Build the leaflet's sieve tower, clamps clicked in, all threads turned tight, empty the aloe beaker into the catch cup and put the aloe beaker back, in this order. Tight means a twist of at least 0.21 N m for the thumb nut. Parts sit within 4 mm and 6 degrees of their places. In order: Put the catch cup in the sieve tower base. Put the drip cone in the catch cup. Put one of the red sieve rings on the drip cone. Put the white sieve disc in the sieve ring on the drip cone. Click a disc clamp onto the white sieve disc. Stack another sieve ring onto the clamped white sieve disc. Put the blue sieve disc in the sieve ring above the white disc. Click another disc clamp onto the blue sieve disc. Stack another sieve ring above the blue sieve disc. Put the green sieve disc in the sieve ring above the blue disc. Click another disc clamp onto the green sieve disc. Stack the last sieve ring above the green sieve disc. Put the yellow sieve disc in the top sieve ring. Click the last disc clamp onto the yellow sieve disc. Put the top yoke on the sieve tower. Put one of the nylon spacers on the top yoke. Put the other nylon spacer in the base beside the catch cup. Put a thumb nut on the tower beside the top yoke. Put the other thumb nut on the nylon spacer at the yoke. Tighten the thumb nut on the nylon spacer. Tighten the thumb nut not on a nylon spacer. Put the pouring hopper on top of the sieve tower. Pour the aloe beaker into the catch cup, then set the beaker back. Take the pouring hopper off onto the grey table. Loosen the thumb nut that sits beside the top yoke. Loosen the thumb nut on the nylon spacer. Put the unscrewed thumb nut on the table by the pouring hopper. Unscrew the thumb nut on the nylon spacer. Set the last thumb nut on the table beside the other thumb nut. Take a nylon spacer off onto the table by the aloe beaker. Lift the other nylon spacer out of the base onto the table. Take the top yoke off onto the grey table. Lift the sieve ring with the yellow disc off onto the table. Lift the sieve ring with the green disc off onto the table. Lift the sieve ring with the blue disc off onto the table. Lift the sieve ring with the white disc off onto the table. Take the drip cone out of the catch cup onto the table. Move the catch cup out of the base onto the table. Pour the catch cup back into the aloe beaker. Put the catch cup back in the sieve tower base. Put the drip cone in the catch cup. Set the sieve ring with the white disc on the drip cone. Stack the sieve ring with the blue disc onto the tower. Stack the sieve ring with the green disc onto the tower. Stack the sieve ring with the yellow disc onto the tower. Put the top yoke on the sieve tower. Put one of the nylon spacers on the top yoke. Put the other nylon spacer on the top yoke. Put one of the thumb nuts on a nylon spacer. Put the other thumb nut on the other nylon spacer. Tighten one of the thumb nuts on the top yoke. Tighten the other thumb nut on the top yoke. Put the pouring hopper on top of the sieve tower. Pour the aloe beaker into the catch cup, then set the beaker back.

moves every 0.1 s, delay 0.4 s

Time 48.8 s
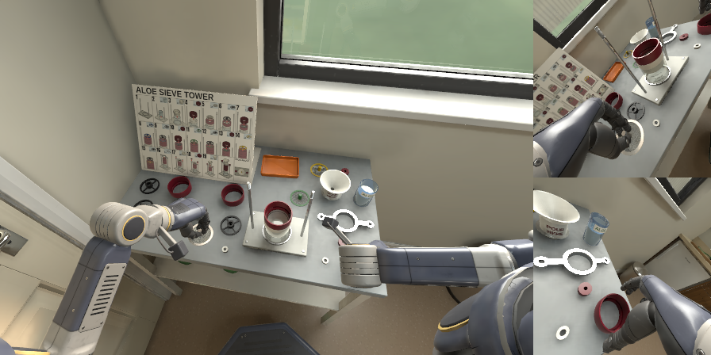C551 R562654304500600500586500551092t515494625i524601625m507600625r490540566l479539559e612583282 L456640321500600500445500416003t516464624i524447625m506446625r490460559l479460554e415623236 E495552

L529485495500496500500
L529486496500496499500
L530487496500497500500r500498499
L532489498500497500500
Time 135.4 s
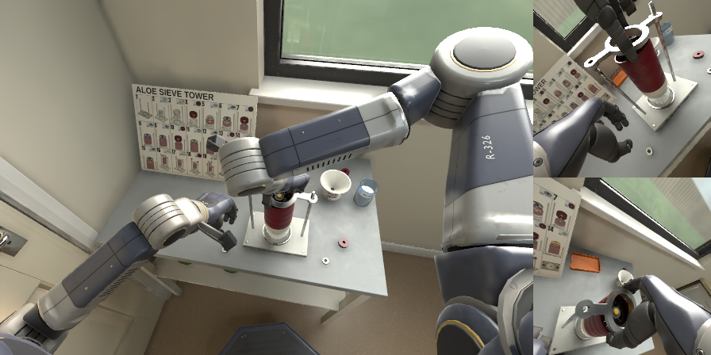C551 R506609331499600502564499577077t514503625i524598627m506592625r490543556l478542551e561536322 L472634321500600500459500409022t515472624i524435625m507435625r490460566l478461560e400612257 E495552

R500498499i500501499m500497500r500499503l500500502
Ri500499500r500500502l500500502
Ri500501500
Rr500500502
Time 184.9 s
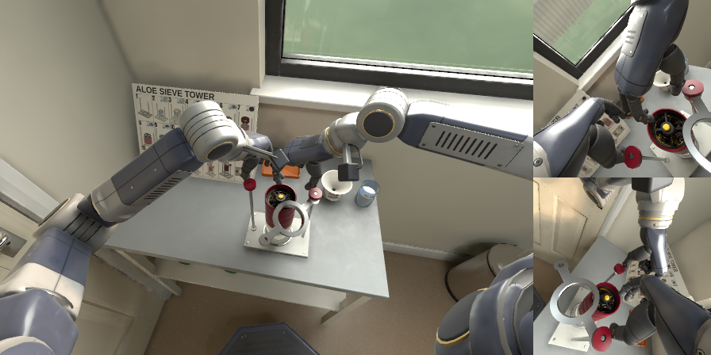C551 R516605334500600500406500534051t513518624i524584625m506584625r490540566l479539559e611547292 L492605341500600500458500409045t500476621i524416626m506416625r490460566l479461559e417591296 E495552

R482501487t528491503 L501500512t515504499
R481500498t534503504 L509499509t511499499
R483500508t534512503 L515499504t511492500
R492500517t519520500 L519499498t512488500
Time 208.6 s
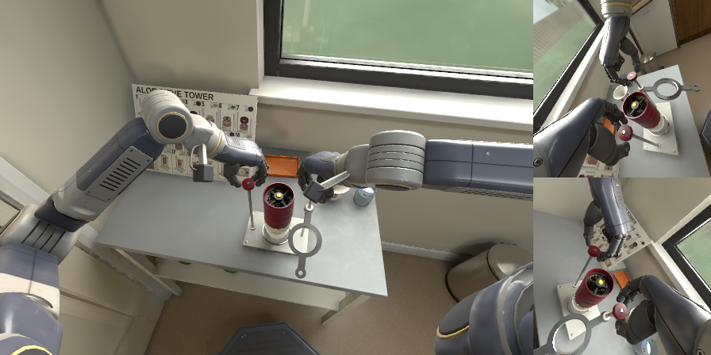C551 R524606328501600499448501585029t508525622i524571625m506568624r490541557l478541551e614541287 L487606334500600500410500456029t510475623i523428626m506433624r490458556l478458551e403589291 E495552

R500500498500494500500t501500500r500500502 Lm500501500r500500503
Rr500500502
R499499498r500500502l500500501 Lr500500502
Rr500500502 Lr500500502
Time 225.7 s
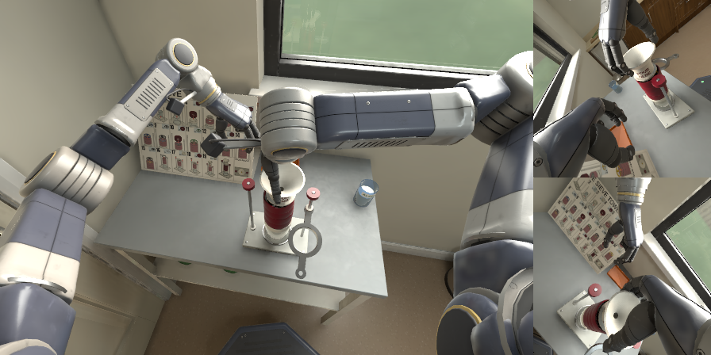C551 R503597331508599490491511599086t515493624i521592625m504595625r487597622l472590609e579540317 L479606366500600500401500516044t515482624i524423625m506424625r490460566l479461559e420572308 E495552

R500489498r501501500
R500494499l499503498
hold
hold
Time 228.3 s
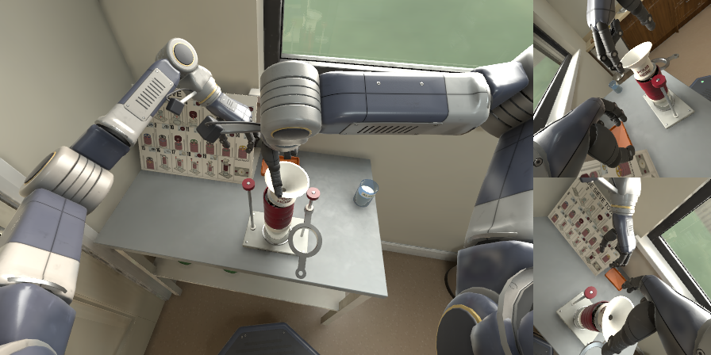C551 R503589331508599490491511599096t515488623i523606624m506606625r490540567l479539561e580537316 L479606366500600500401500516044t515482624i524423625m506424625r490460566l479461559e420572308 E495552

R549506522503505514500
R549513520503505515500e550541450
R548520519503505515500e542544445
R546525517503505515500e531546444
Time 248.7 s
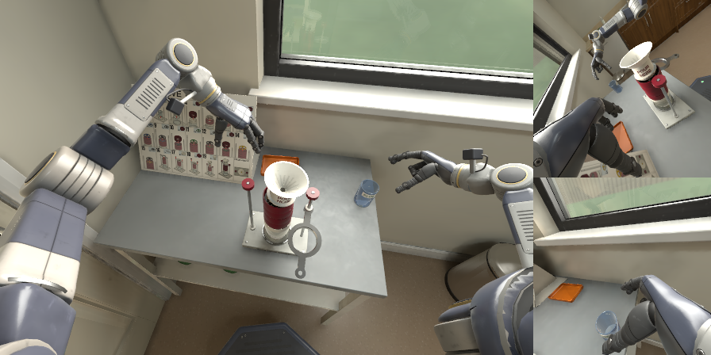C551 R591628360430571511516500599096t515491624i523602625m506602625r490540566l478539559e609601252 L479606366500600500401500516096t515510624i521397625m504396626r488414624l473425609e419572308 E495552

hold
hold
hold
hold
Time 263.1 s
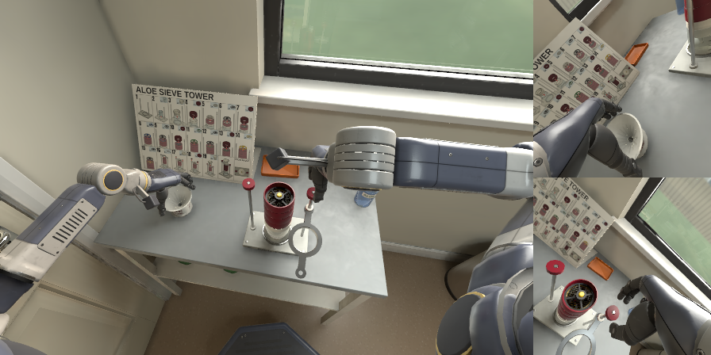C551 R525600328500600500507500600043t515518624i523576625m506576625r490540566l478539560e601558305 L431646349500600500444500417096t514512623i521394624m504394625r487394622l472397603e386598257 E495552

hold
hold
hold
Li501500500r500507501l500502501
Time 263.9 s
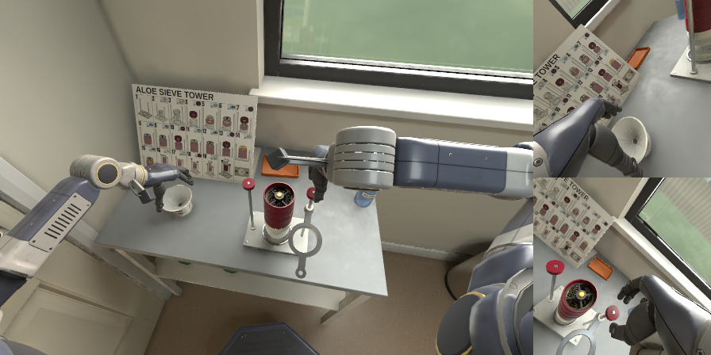C551 R525600328500600500507500600043t515518624i523576625m506576625r490540566l478539560e601558305 L431641349500600500444500417096t515512623i521394624m504394625r487394622l472395602e385596258 E495552

Lr501506474l502516461
Ll500499480
Ll500499494
Lr500500498l500499497e503504501
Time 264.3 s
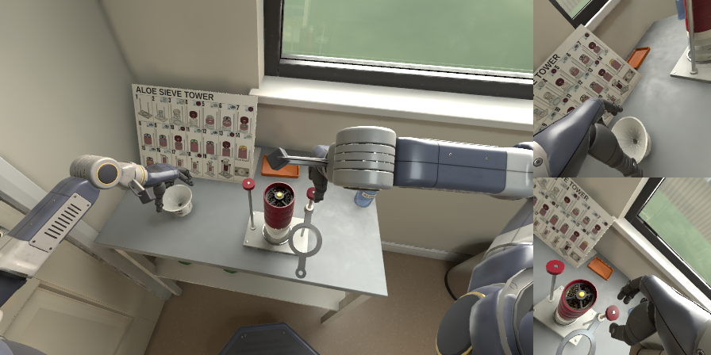C551 R525600328500600500507500600043t515518624i523576625m506576625r490540566l478539560e601558305 L431641349500600500444500417096t515512623i523396625m506394625r489459585l478457591e385596258 E495552

Lr500499496e512517500
Lr500500498l501500499e521527499
Lr500500498e525528500
Lr500500499e525526501
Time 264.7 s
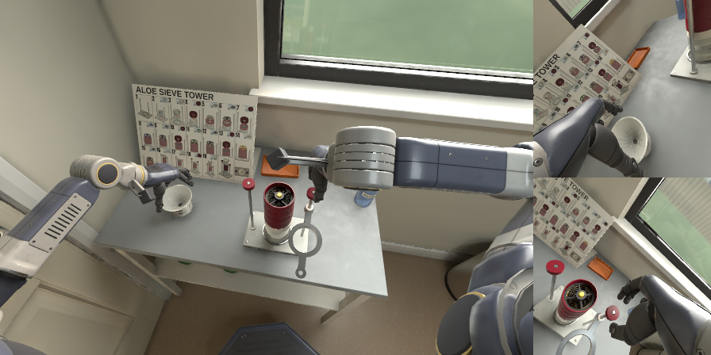C551 R525600328500600500507500600043t515518624i523576625m506576625r490540566l478539560e601558305 L431641349500600500444500417096t515512623i523396625m506394625r490461570l478461561e385596258 E495552

Le526524503
Le526521504
Le526518504
Le525515505
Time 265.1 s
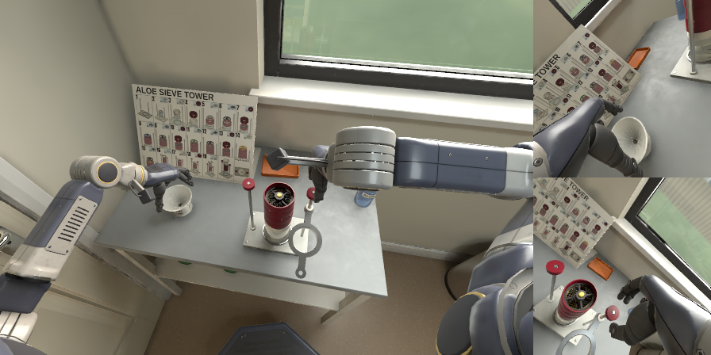C551 R525600328500600500507500600043t515518624i523576625m506576625r490540566l478539560e601558305 L431641349500600500444500417096t515512623i523396625m506394625r490460567l479461560e393605257 E495552

Le517509504
hold
hold
L501487499500503500500t500496501i500504500m500504500
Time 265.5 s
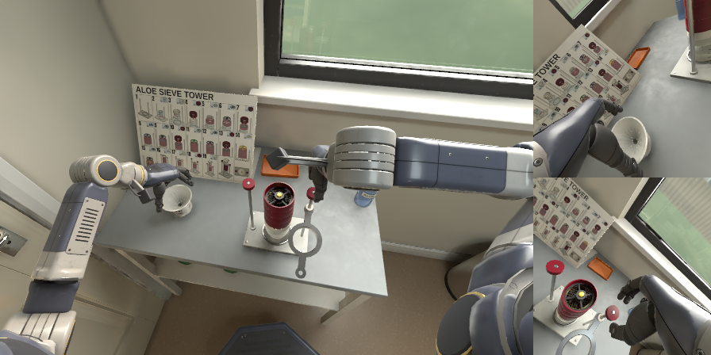C551 R525599328500600500507500600043t515518624i523576625m506576625r490540566l478539560e601558305 L431641349500600500444500417096t515512623i523396625m506394625r490460566l479461560e404615257 E495552

L504474498500507500500t500488501i500512500m500512500
L512465495500513500500
L521461492500517500500t500487500m500512500
L529462490500519500500t499488500i501508499m500512500
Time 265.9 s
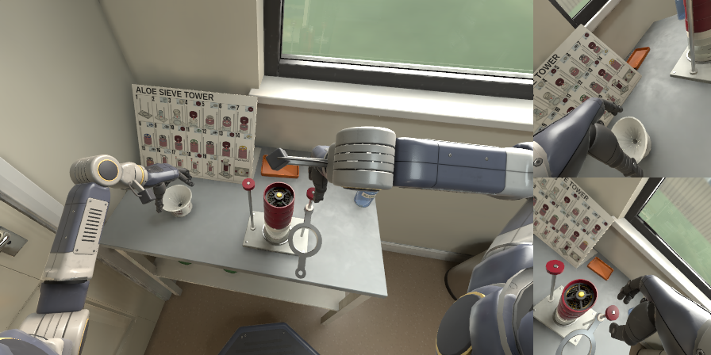C551 R525600328500600500507500600043t515518624i523576625m506576625r490540566l478539560e601558305 L431640349500600500443500418096t515512623i523396625m506394625r490460566l479461560e408618258 E495552

L533465489500520500500t500486500i501512500m500512500
L533465488500520500500t500487500i500513500m500512500
L532464488499519500500t500498500i500501500m500501500
L530463489499519499500t500494500i500502500m500503499r500499498l500500499
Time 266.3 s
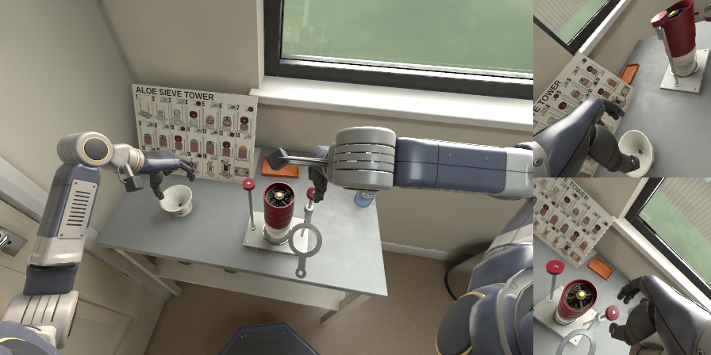C551 R525600328500600500507500600043t515518624i523576625m506576625r490540566l478539560e601558305 L437625347500600500427500431075t516498624i523409625m506408625r490460566l479461560e404612265 E495552

L530463490500520499500t500498500i500503500m501504500r500499500l500501500e500474530
L531464489500520500500l500501500
L534468488500519500500t500501500i500501500m501500500r500500501l500500501
L539479488500519499500t500495500i500502500m500501500r500500499l500499499
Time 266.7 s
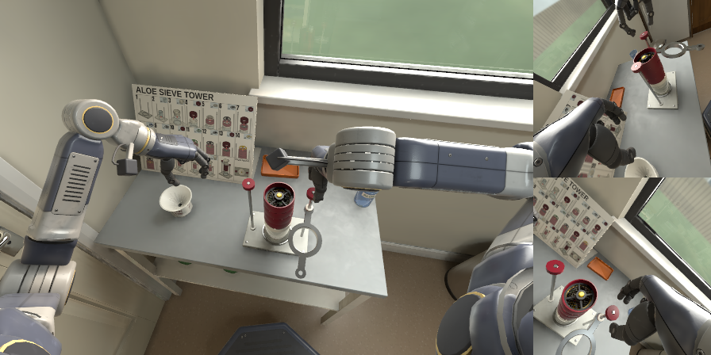C551 R525600328500600500507500600043t515518624i523576625m506576625r490540566l478539560e601558305 L452610343499600500410499456053t515486624i524419625m506418625r490460566l479461560e402604276 E495552

L543491488500519499500t500499500i500501500r500501500l500499500
L543504490500519500500t500497500i500502500m499503500
L540513491500517500500t500501500m500501500r500500501
L530513493500513500500
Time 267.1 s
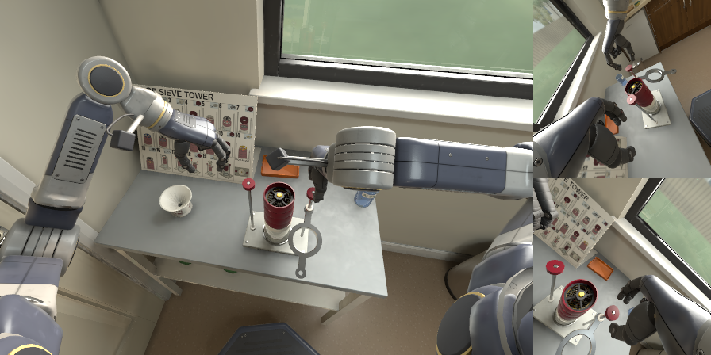C551 R525600328500600500507500600043t515518624i523576625m506576625r490540566l478539560e601558305 L466595338500600500401500484047t515484624i524422625m507422625r490459566l479461560e404593289 E495552

L518509495500509500500e510499506
L508504497e503499502
L502501498i500499500
hold
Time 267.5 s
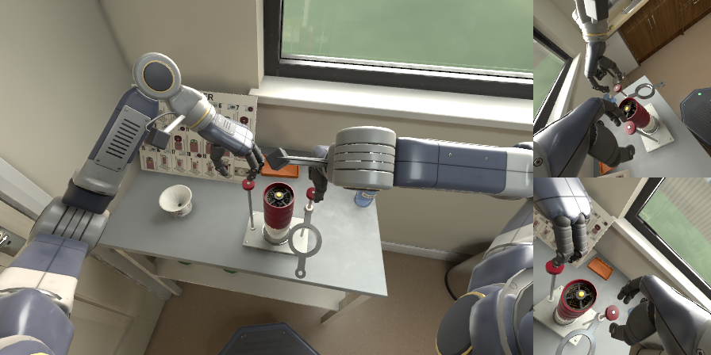C551 R525600328500600500507500600043t515518624i523576625m506576625r490540566l478539560e601558305 L484598334499600500401499511043t515482624i524424625m506424625r490460566l478461560e413591297 E495552

hold
hold
hold
hold
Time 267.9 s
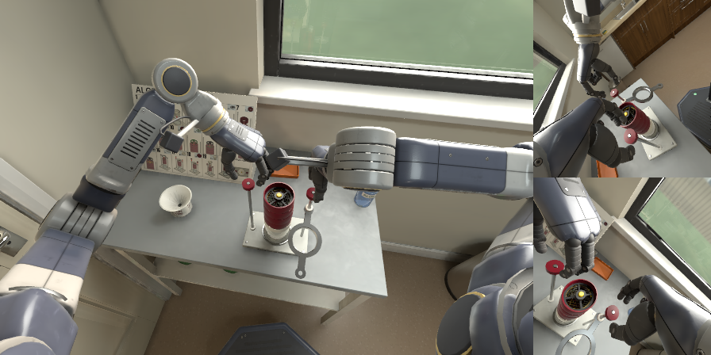C551 R525600328500600500507500600043t515518624i523576625m506576625r490540566l478539560e601558305 L487600334499600500401499517044t515482624i524424625m507424625r490460566l478461560e416591299 E495552

L498500499
hold
hold
hold
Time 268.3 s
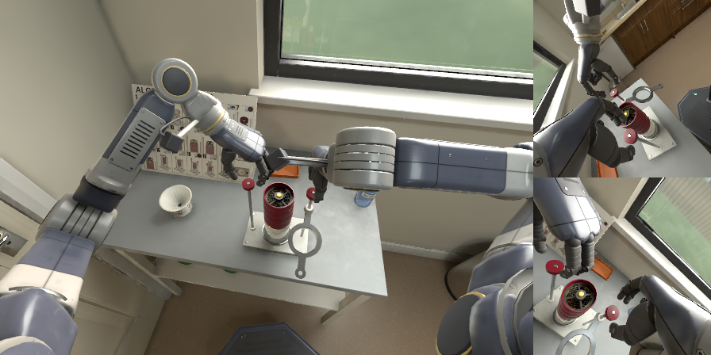C551 R525600328500600500507500600043t515518624i523576625m506576625r490540566l478539560e601558305 L487600334499600500401499517044t515482624i524423625m507424625r490460566l478461560e416591299 E495552

R500506499 L500506498
R500513499 L500512498
R499514499 L500514499
R499511499 L500512499
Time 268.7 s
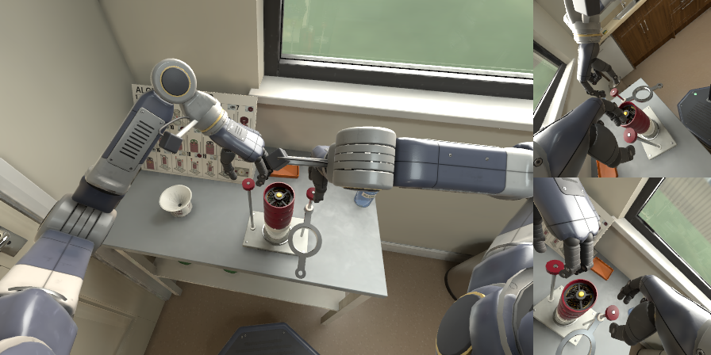C551 R525600328500600500507500600043t515518624i523576625m506576625r490540566l478539560e601558305 L487600334499600500401499516044t515482624i524423625m507424625r490460566l478461560e416591298 E495552

R499507499 L499507498
L499502498
hold
hold
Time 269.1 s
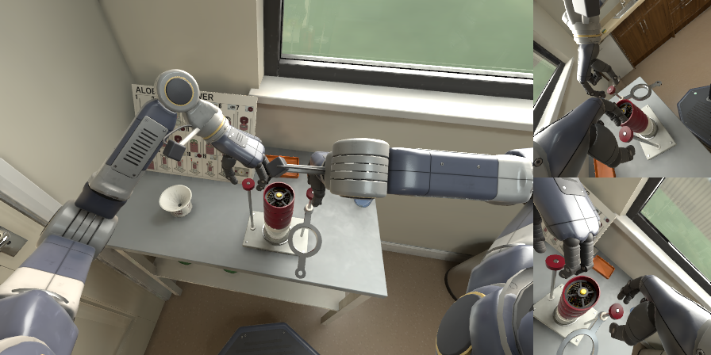C551 R525605328500600500507500600043t515518624i523576625m506576625r490540566l478539560e601560304 L487605334499600500401499516044t515482624i524423625m507424625r490460566l478461560e416593297 E495552

Rt500508500i500492500m500492500 Lt500492500i500508500m500508500
R500499499t500502500i500499500m500499500 Lt500498500i500501500m500501500
Rt500507499i500497499m500497499r500500499l500500498 Lt500494499i500503500m500503499r500500499l501500499
Rt500504500i500495500m500495500r501500500l501500500 Lt500496500i500505500m500505500r500500499l501500500
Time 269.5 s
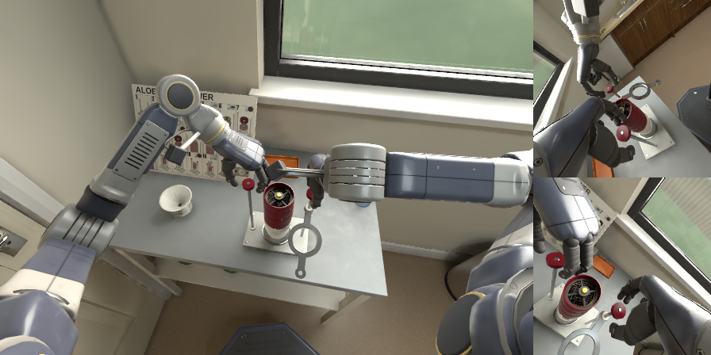C551 R525606328500600500507500600043t515518624i523576625m506576625r490540566l478539560e601562304 L487606334499600500401499516044t515482624i524423625m507424625r490460566l478461560e416595296 E495552

Rt500503500i500496500m500495500r500500501 Li500505500m500505500r500501500
Rt500502501i500497501r500500501l500500501 Li500505500r500500501
Rt500503500i500496500m500496500 Lt500496500i500504500m500499500
Rt500504500 Lt500498499i500501499m500502499r500499500
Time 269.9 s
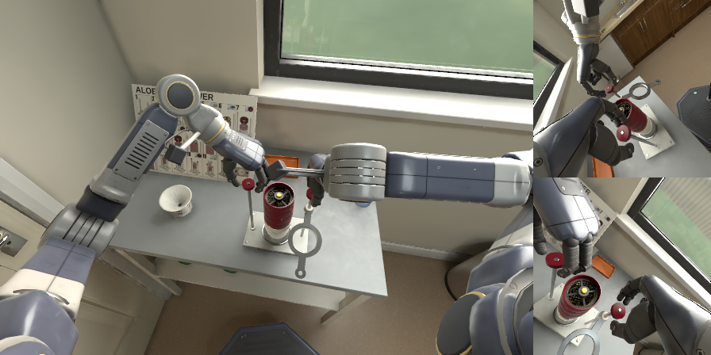C551 R525606328500600500507500600035t515523624i523572625m506573625r490540566l478539559e601561304 L487606334499600500401499516036t515477624i524427625m507427625r490460566l479461559e416594296 E495552

Rt500504499i500497499r500500499l500500499 Lt500494498i499502499m499504499r500500497l500500498
Rt500508498i500496499m500497499r500500497l501500498 Lt500493498i499503499m499505499
Rt501511497i499495498m500496498l501500497 Lt500495499i500502500r500500497l500500497
Rr500500497 Li500503500m500504499r500500497
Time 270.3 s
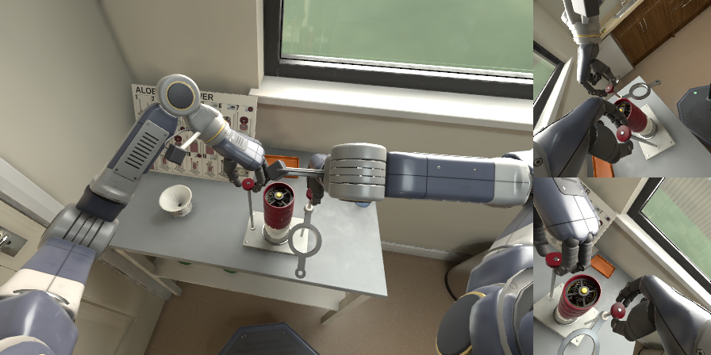C551 R525606328500600500507500600026t515526624i523568626m506567625r490540566l478539560e601561304 L487606334499600500401499516026t515473624i524433625m507430625r490460566l479461560e416594296 E495552

Rt501507499i499495499m500497499r500500497l501500497 Lt500495499m500505499r500500497l501500498
Rr500500497 Li500503499r500500497l501499498
Rr500500497l501500498 Lt500494499i500503499r500500497l501499498
Ri500495499r500500497l500500498 Ll500500498
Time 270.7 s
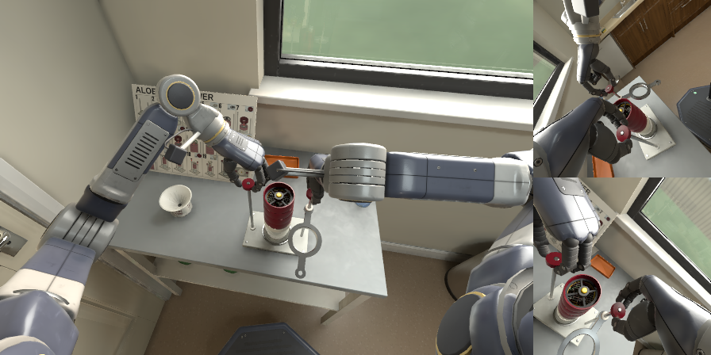C551 R525606328500600500507500600023t515528624i524567625m506565625r490540564l479539558e601561304 L487606334499600500401499517024t515471624i524433625m506431625r490460563l479460557e416595296 E495552

Lt500493498i499503499m500505498r500499497l500500498
Ll500500498
Rr500501498l500501498 Ll500499498
Li500504499m500506498r499499498
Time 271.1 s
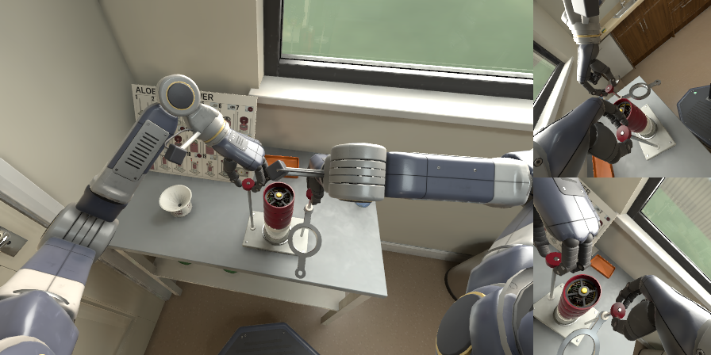C551 R525606328500600500507500600023t515527624i523567625m506564625r490540561l480539555e601561304 L487606334499600500401499517023t515471624i524434625m506432625r490460560l479460554e416594296 E495552

Lt500493499l500499499
Rr499501499l500501499 Lr500499499l500499499
Lr500498499
hold
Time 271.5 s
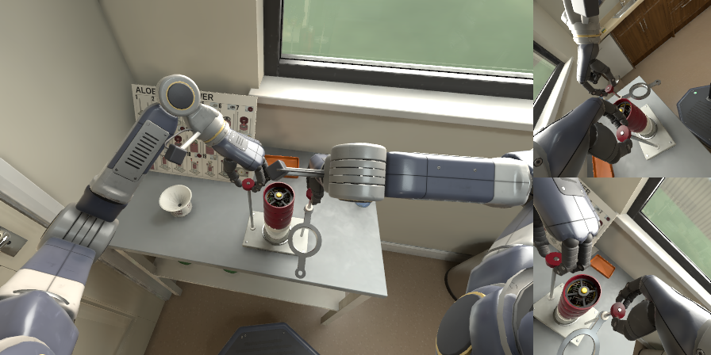C551 R525606328500600500507500600023t515527624i524567625m506564625r491540558l479540553e601561304 L487606334499600500401499517023t515471624i523434625m506432625r490459557l479459552e416595296 E495552

Rr500502499l500501500
R499499499 Lt500492498
hold
hold
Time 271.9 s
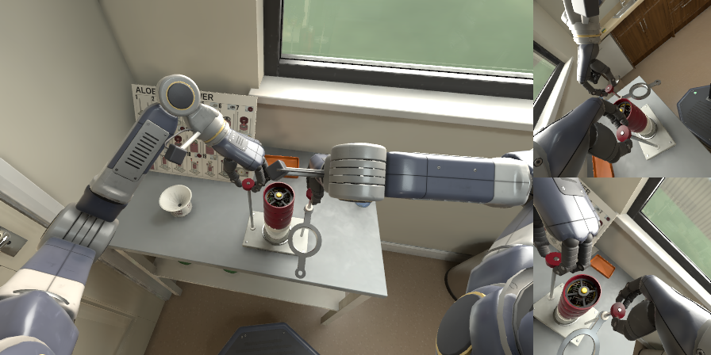C551 R525606328500600500507500600023t515527624i524567625m506564625r490541557l478541551e601561304 L487606334499600500401499516023t515471624i524434625m506432625r490457556l478458551e416594296 E495552

R499500499t501516495i499491498m500494498r500500501l501499501 L500500500t502479493i498510498m500512496r500501501l500501501
Rt503527490i498486496m500489495 Lt504463483i497519494m499520492r500501502
Rt504533486i497483494m500486493 L500500500t506454473i496524490m499525487r500500501
R499500500t504532487r500500499l500501499 Lt506454473
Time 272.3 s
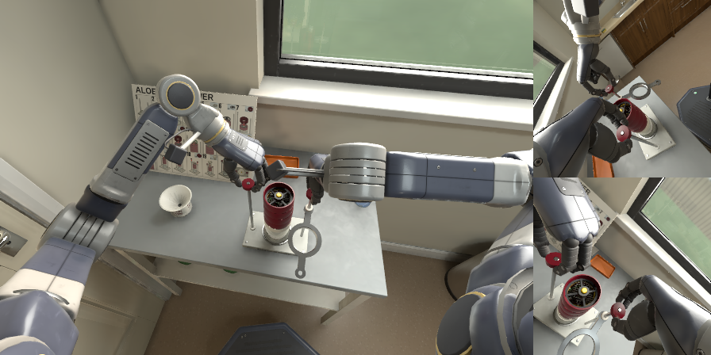C551 R525606328500600500507500600023t515527624i524567625m506564625r490543556l478542551e601561304 L487606334499600500401499516023t515471624i524434625m506432625r490457556l478458551e416594296 E495552

Ri497482494m499485494 Lt506453473i497525490m497526488r500499499l501499499
R499500500500498500500t504534486i498481494m499485494 L499500500500498499500t505455474i498524490m494525488
R499500500500488500500t505537483i498480493m499484493e512497488 L499500500500488499500t505458478i498521492m494523490
R499499500500477500500t506538482i497480493m500483493 L500500500500477500500t504463482i497518493m494520491
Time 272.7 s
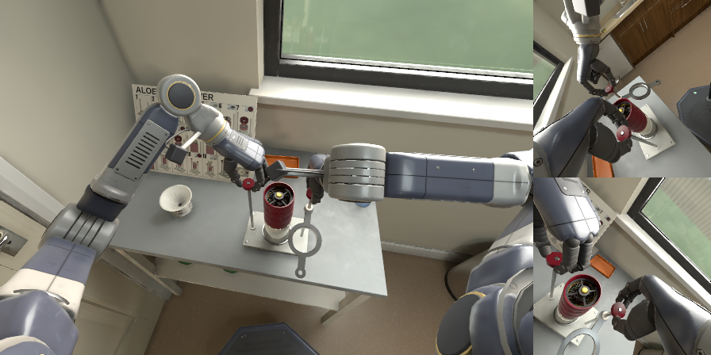C551 R525606328500600500507500600021t515529624i524566625m506564624r490543557l479541552e601562305 L487606334499600500401499517021t516470624i522435625m510433625r490458557l478459552e416594296 E495552

R499499499501472500500t504537483i497481493m500485493 L500500500500472500500t504469487i498515495m496518493
R499500500501470500500t501533486i497482494m500487495 L501500501500471500500t506473490i498512496m500516494
R498500500500470500500t497530487i498483494m500489495e520501471 L500500502501470500500t509476492i498510497m500514495e495507490
R497499499500470501500t493528489i498484494m500492496 L500500502501469500500t511478493i498507498m499513495
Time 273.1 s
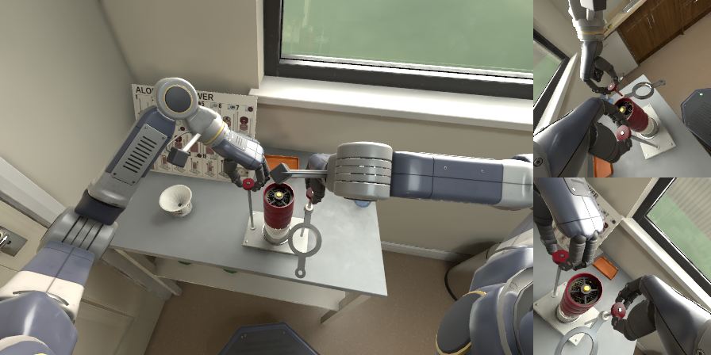C551 R525606328500600499495501600020t517529624i524565625m505562624r490543556l478542551e603561303 L487606334500600499400500505020t514470624i524436625m507433625r490457556l479458551e415596295 E495552

R496499499500469501500t490525491i499485496m501495498 L499500503500469500500t513481494i498505499m499511496
R496499499500469501500t489524491i499484495 L499500502500470500500
R496499498500470501500t488524491 L499501501500470500500t509477492i497508497m499512495
R496499498500470501500t490524491m501496498 L499501499500470500500t503471489i497513495m500512495
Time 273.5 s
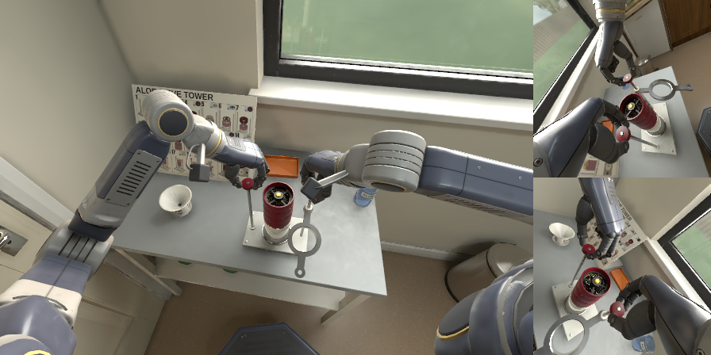C551 R525606329501600500455501589019t525530624i523567626m505560624r490543556l478542551e613562290 L487606334500600500407499463020t508471624i525438624m507433625r490457556l479458551e413600291 E495552

R496499497500469500500t494522492i498485495m500498498 L499500499501470500500t501469488i498514495m500512495
R496499496500471500500t495521493i498485496m500498499 L500500499501472500500t501465485i498517494m500514494
R496499496500481501500e497505505 L500500499500482500500t501463483i497518494m500515494e506498506
Rt502520493i499483495m500498499 Li497517494
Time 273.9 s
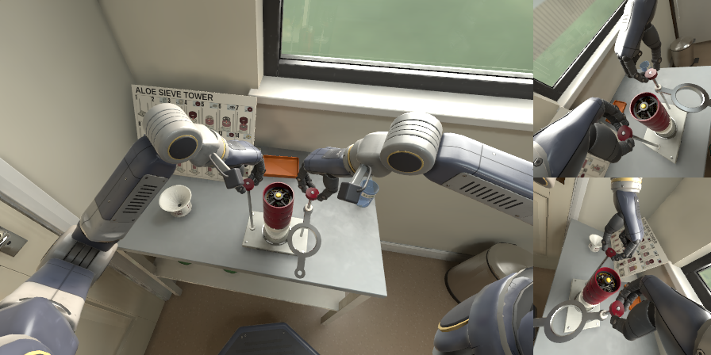C551 R525606329501600500422501562019t518529624i524567626m506559624r490543556l478542551e617563282 L487606334500600499432499427021t520472624i524436625m505436624r490457556l479458551e414602289 E495552

Rt505518493i499483494 L499500499t501465484i497516494m500514494
Rt507516496i499485496m500497500 Lt501467486i497515495m500513494
Rt506511497i499489497m500499500 Lt500475491i498511496m500510496
Rt502504499i500497499 Lt500491498i499504499m500503499
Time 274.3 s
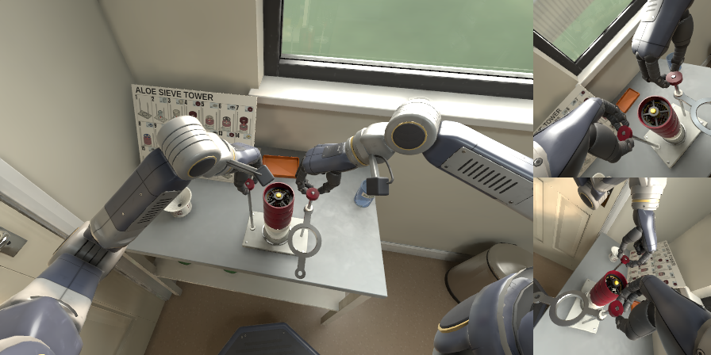C551 R525606330500600501406500534012t508535622i523567626m506557623r490543556l478542551e616566283 L487606334500600499458499409020t518472624i524437625m506436625r490457556l479458551e418603290 E495552

R497499493499501500500t500499500i500501500m500502500 L499500499501503500500t500501500i500499500m500499500
R497499493499517500500t500498500i500502500m500503500 L499500499500518500500t500502500i500498500m500498500
R497499493499533499500t500497500i500503500m500504500e503494498 L499500499500535500500t500502500i500496500m500496500
R497499494499541500500t501496500i500504500m500505500e496501506 L498499498500542499500t500503500i500496500m500496500
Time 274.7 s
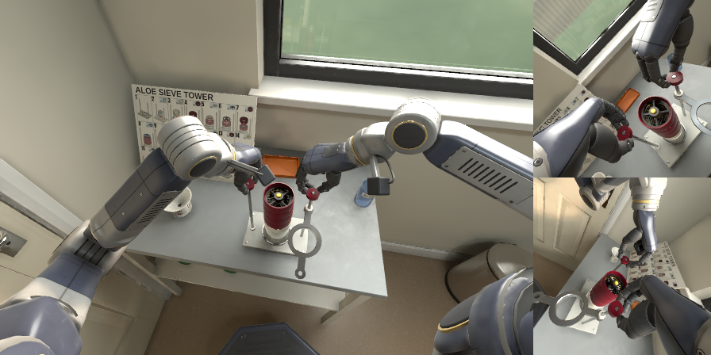C551 R525606330500600501406499534012t509535623i523567626m506557623r490543556l478542551e616566283 L487606334500600499458499409021t518472624i524436625m506436625r490457556l479458551e418602290 E495552

R497499496499543500500t506490501i500507500m500512501r500499502l501498502e491501517 L498499499500543499500t497507499i500493500m500494500r500502503l500502504
R497500498500544500500t509488502i500503500m501513501r500498506l500499503e485496529 L499500500500544499500t497506499m500495500r500501503l500501503
R498500499500544500500t510489502m501513501r500499505l501498506 L500500500500544499500t497503500r500502507l501502506
R499499499500544500500t504496501m501504501r500499503l500500504e469489545 L500499499501543500500l500501503
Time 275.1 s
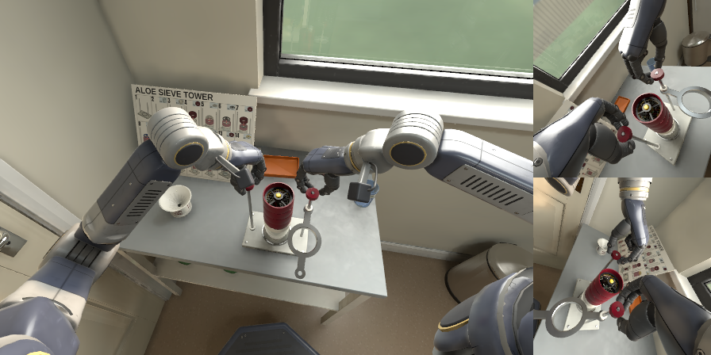C551 R525606329501600500422501562019t506531622i523570626m505561624r490543556l478542551e617564282 L487606334499600499430499429027t519475625i524433625m506433625r490457556l479458551e415602289 E495552

R500499499500542500500m500499500r500500502l500500502e463484545 L499499499501540500500r500500504l500500503
R500499499501527499500t499502500m500497500r500500502l500500502 L499499498500526499500r500500502l500500502
Rr500500503 L500499498r500500502
hold
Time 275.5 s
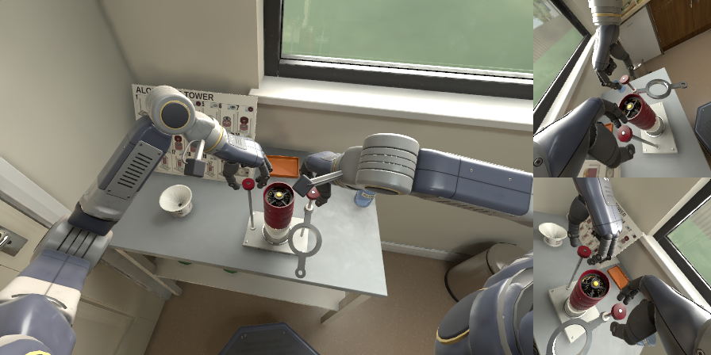C551 R525606328500600499476501597041t516519624i523574626m506576625r490541561l479540556e611564293 L488606334500600499401499486039t516481624i524427625m506427625r490459561l479460556e413598292 E495552

R501499498500500500500r500500502l500500501 Ll500500501
Lr500501501
Rr500499501
Rl500499501
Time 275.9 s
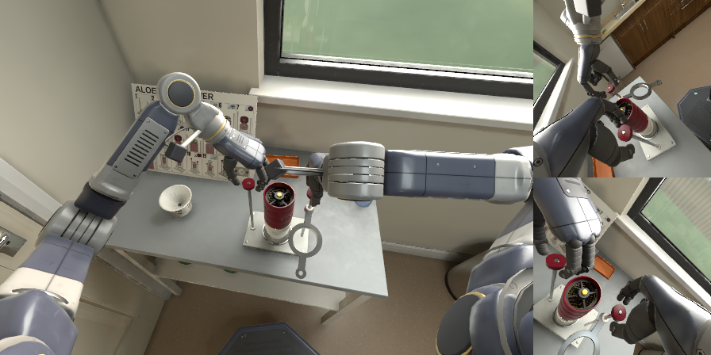C551 R525605328500600500507500600038t515520625i523573626m506573625r490541564l479540558e601559305 L488605334500600499401500517038t516480624i524427625m506427625r490459565l479460558e415593296 E495552

L499500499l501501501
L499500499
hold
Rl501500500 L500500499
